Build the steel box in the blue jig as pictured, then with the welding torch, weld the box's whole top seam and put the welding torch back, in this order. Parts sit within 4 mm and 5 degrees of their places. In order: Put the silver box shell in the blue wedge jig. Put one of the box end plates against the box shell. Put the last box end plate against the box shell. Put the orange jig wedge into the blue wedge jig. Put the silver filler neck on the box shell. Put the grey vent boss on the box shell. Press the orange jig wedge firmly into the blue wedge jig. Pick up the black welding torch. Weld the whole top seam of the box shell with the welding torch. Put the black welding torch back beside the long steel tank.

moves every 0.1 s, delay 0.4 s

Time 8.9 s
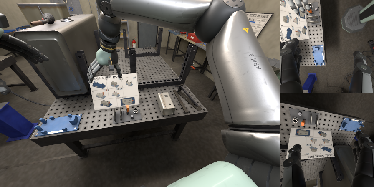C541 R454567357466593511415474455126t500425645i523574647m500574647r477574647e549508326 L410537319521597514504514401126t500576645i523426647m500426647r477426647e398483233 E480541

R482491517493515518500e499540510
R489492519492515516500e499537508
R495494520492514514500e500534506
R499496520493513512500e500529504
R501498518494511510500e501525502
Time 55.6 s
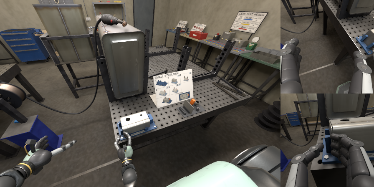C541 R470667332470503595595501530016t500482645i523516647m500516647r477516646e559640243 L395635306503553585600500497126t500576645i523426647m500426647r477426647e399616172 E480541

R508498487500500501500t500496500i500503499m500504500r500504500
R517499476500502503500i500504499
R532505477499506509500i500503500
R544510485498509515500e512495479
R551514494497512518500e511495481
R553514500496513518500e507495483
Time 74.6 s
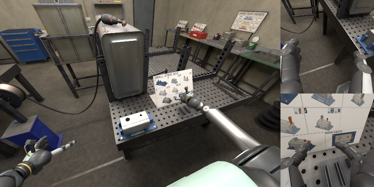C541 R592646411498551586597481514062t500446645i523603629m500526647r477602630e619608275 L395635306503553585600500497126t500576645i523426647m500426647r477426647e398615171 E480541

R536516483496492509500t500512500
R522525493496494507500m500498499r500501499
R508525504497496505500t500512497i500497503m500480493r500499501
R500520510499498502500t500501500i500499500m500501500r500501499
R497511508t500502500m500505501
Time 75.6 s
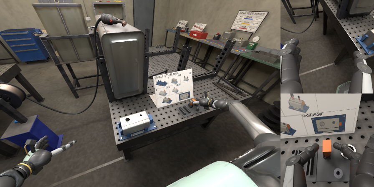C541 R621660409468556576593505536035t500471644i523599632m500523646r477601631e623597284 L395635305503554584600500497126t500576645i523426647m500426647r477426647e398616171 E480541

hold
R498498499
hold
hold
hold
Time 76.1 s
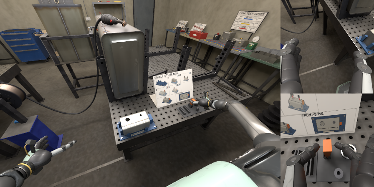C541 R620660410468556576593504536036t500472644i523599632m500526647r477601631e623597285 L395635306503553584600500497126t500576645i523426647m500426647r477426647e398616171 E480541

R501497498500501500500t500502501i500503497m500496500r500502498
R502497497t500504501m500495500
R501497497500501500500t500504500m500495500
Rt500505500m500495500
Rt500505500m500495500
Rt500505500m500495500
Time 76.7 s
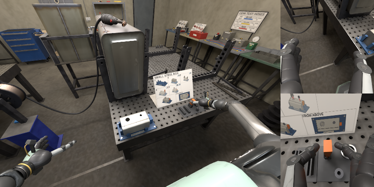C541 R620660410469556576594504535035t500472645i523599632m500525647r477601631e623597284 L395635306503553584600500497126t500576645i523426647m500426647r477426647e398616171 E480541

Rt500505500m500495500
Rt500505500m500495500
Rt500505500m500495500
Rt500505498m500492497r500502498
Rt500516493i500501499m500475487r500499500
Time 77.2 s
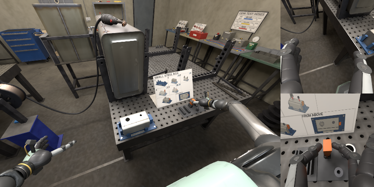C541 R621660409469556577594504534021t500478645i523599633m500517647r477600631e623597284 L395635306503553584600500497126t500576645i523426647m500426647r477426647e398616171 E480541

Rt500526486i500498501m500461474r500496503
Rt500529484i500495504m500458471r500494504
Rt500529484i500495504r500495503
Ri500497502r500497502
Rt500528485i500498501
Ri500498501r500501499
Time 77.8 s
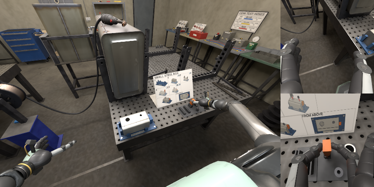C541 R620660409469556577594505534012t500483644i523595636m500513646r477595636e623597284 L395635306503553584600500497126t500576645i523426647m500426647r477426647e398616171 E480541

R500497498i500496502
Ri500495503
Ri500495503
Ri500495503
hold
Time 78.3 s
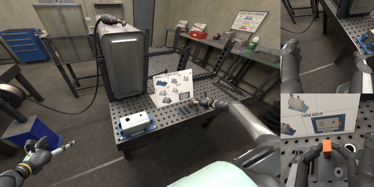C541 R620660409469556577594505534012t500484644i523589640m500513646r477586642e623597284 L395635306503553584600500497126t500576645i523426647m500426647r477426647e398616171 E480541

R499490498
R499478498
R496468497
R490464494e512488489
R477469489
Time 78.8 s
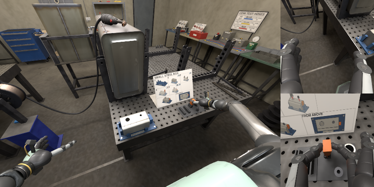C541 R621660409469556577594505534012t500484644i523583643m500513646r477584643e623597283 L395635306503553584600500497126t500576645i523426647m500426647r477426647e398615171 E480541

R462481483
R453490479501500499500
R451492478e498513479
R450492478e498511482
R451492479e496511486
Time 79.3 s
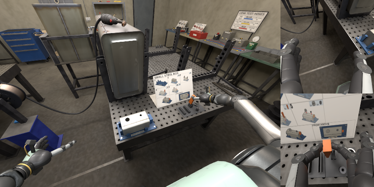C541 R614645406470557577594504534012t500484644i523582644m500513646r477584643e628593277 L395635306503553584600500497126t500576645i523426647m500426647r477426647e398615171 E480541

R451492479e495512489
R452491479e495510492
R450493478500499499500e494510494
R451492479e493510497
R450492478e492510499
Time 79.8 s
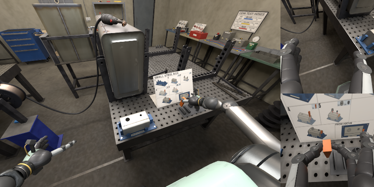C541 R588641395471556577594503534012t500484644i523582644m500513646r477584643e627600266 L395635306503553584600500497126t500576645i523426647m500426647r477426647e398616171 E480541

R452492479e492511501
R452493479e490512504
R451493478e488514506
R452492479501500500500e485515508
R453492479e481517509
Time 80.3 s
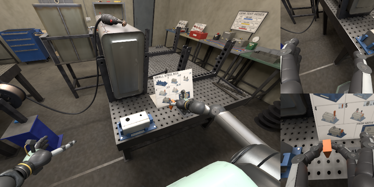C541 R562638384471557577594502534012t500484644i523582644m500513646r477584643e624606263 L395635306503553585600500497126t500576645i523426647m500426647r477426647e398616171 E480541

R452495479e477521508
R453499479500499499500e474522505
R460505482e477519501
R474510489501500500500e486511498
R486511493
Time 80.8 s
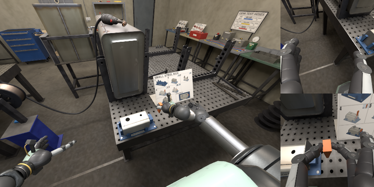C541 R536634373471556577594502534012t500484644i523582644m500513646r477584643e616614267 L395635306503553584600500497126t500576645i523426647m500426647r477426647e398615171 E480541

R496505497
hold
hold
hold
hold
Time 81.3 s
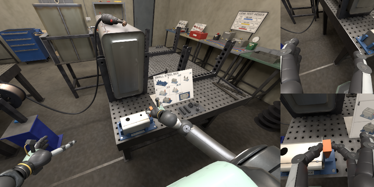C541 R520638367472556578594501534012t500484644i523582644m500513646r477584643e607622267 L395635306503553585600500497126t500576645i523426647m500426647r477426647e398615171 E480541

hold
R501499499
hold
R501499499
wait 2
R498503499499501500500
R495507499498501501500
R495508499498501501500
R498508499
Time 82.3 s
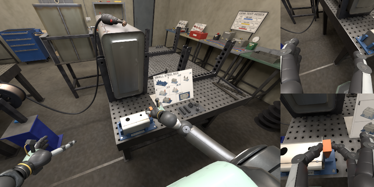C541 R520638367471556578594501534012t500484644i523582644m500513646r477584643e607622267 L395635306503553584600500497126t500576645i523426647m500426647r477426647e398615171 E480541

R499510498
R500510498
R500506498
hold
hold
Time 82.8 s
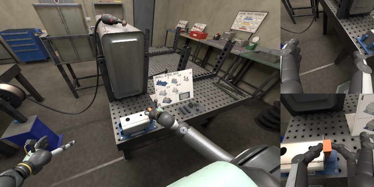C541 R519642367472558577595503533012t500484644i523582644m500513646r477584643e605624267 L395635306503553584600500497126t500576645i523426647m500426647r477426647e398615171 E480541

hold
R500504499500501501500t500523489m500464478
R500509499t500519492m500469483
R500512498t500516493m500473486
R500510499t500514494m500476488e500500500
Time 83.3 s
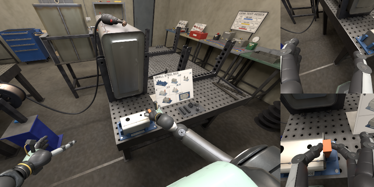C541 R518646367472558577595503533012t500484644i523582644m500513646r477584643e605624266 L395635306503553584600500497126t500576645i523426647m500426647r477426647e398615171 E480541

R499508499t500513495m500478490e500500501
R500505499t500512496m500479491e499500501
Rm500480491
Rt500511496m500481492r500505497
Rm500482492
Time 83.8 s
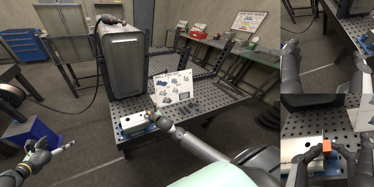C541 R518651367472558577595503532013t500483644i523582644m500513646r477584643e604624265 L395635306503553585600500497126t500576645i523426647m500426647r477426647e398615171 E480541

Rt500511496
Rt500508497m500487494r500501499
Rt500503499m500495498r500499501
Rt500499500m500501500r500498501
R501498499
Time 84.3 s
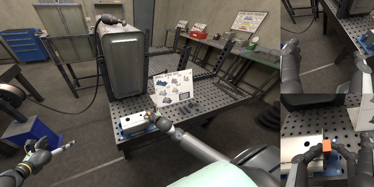C541 R518652367472558577595503532013t500482645i523582644m500514646r477587641e604624265 L395635306503553585600500497126t500576645i523426647m500426647r477426647e398615171 E480541

Rt500499500r500499501
Rm500500499r500499501
Rt500497500i500501499m500503500r500501500
Rt500493500i500508495m500508500r500506496
Ri500512492r500510493
Rt500497500i500513491m500505500r500508494
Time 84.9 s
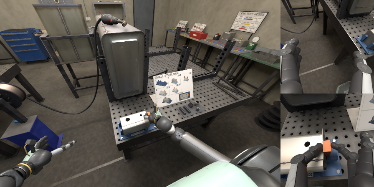C541 R518652367472558577595503532018t500480645i523582644m500516647r477586642e604624266 L395635306503553585600500497126t500576645i523426647m500426647r477426647e398616171 E480541

Ri500512491r500510492
R499498500499500500500t500501500i500509493r500508493
R496493506497501500500i500506495r500507494
R492488513494502499500i500504497
R488491516489504498500r500502498
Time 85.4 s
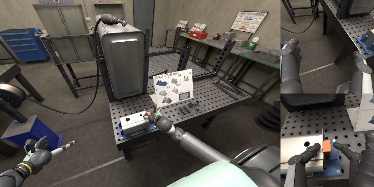C541 R518652367472558577595503532031t500474645i523592637m500523647r477593637e604624266 L395635306503553585600500497126t500576645i523426647m500426647r477426647e398616171 E480541

R486496517485505497500
R486499517483506497500e405529514
R484499516482506497500e397517518
R483500516482505497500e405502523
R482501516482505497500
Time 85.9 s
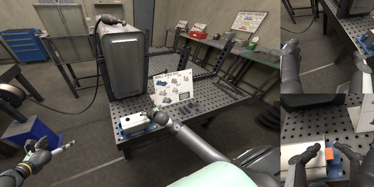C541 R514649372475565572596505528031t500475645i523603629m500523647r477602630e594629271 L395635306503553585600500497126t500576645i523426647m500426647r477426647e398616172 E480541

R484502518485504497500
R486504519490503498500
R490510516495502499500
R495514511
R499515505
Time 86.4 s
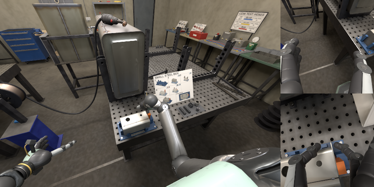C541 R506650381485586549598508516031t500475645i523603629m500523647r477602629e547635281 L395635306503553585600500497126t500576645i523426647m500426647r477426647e399615171 E480541

R501514500
R501509498
hold
hold
hold
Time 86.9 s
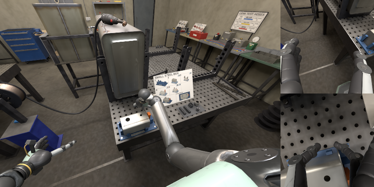C541 R501656388488591541599507513031t500475645i523603629m500523647r477602629e545631291 L395635305503553585600500497126t500576645i523426647m500426647r477426647e399615171 E480541

R502499496
R504499492
R505499491
R504499491
R504500490m500499500
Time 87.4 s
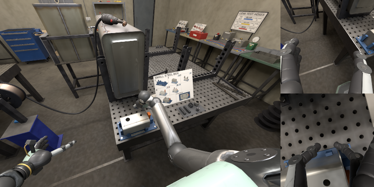C541 R501658387488590541599507513031t500475645i523603629m500523647r477602629e547631290 L395635305503553585600500497126t500576645i523426647m500426647r477426647e399615171 E480541

R505500490
R505500488500500500500
R503499488m500494499
R501498493m500493498
R500500497m500492498
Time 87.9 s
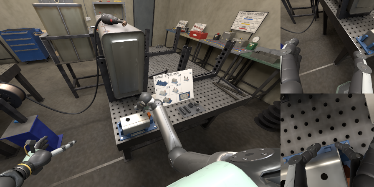C541 R502658383488590541599507513034t500475645i523603629m500527648r477602629e547633286 L395635305503553584600500497126t500576645i523426647m500426647r477426647e399615171 E480541

hold
Rm500491497
R499499500t500498500m500493498
R500497507t500497500m500494498
R501493513m500494498
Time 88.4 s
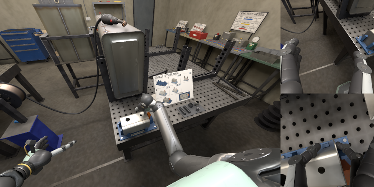C541 R504658380488590541599507513034t500475645i523603629m500527648r477602629e547635283 L395635306503553585600500497126t500576645i523426647m500426647r477426647e399615171 E480541

R502483512501500501500m500495498
R504475506502500501500
R508479496507498501500m500502501
R512489487513496501500m500504502
R515495483516494502500m500504502e554512478
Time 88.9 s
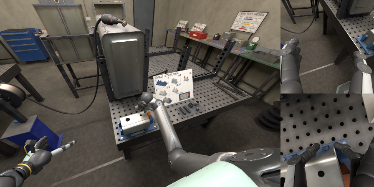C541 R504657384488590541599507513032t500473645i523603629m500523646r477602629e546634285 L395635306503553585600500497126t500576645i523426647m500426647r477426647e399615171 E480541

R516497482517494502500e576504481
R515499482517494503500m500502500e593492484
R513501481517493503500e599478488
R511500481517493503500e591466494
R511500481516493503500e574462495
